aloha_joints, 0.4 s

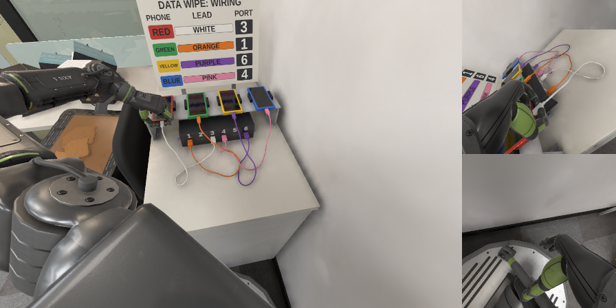R joints -16 3 -3 25 28 0 65, 43 -219 412, 13 57 -81, 9 -82 -57, 96, tips 15 -12 123, 21 106 124, 4 106 125, -13 107 122, -28 104 102. L joints 51 101 -73 83 -32 58 89, 346 546 983, 13 -5 -99, -64 75 -13, 1, tips 23 -36 106, 18 -59 109, 7 -45 62, -10 -43 56, -22 -42 51. Torso joints 470. Base. Head 37 50. Camera 81 49 1434, 52 38 -77, 60 -80 0
[0.899, 1.770, -1.270, 1.451, -0.566, 1.016, 1.551, 0.01, 0.023, -0.036, 0.106, 0.018, -0.059, 0.109, 0.007, -0.045, 0.062, -0.010, -0.043, 0.056, -0.022, -0.042, 0.051, -0.287, 0.055, -0.044, 0.441, 0.494, 0.003, 1.139, 1.00, 0.015, -0.012, 0.123, 0.021, 0.106, 0.124, 0.004, 0.106, 0.125, -0.013, 0.107, 0.122, -0.028, 0.104, 0.102, 0.470, 0.000, 0.000, 0.000, 0.639, 0.873]

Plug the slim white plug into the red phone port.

[0.898, 1.768, -1.268, 1.449, -0.568, 1.017, 1.552, 0.27, 0.018, -0.019, 0.107, 0.016, -0.076, 0.107, 0.007, -0.045, 0.069, -0.010, -0.040, 0.060, -0.021, -0.041, 0.055, -0.287, 0.055, -0.043, 0.441, 0.493, 0.003, 1.138, 1.00, 0.015, -0.012, 0.123, 0.021, 0.106, 0.124, 0.004, 0.106, 0.125, -0.013, 0.107, 0.122, -0.028, 0.104, 0.102, 0.470, 0.000, 0.000, 0.000, 0.638, 0.873]
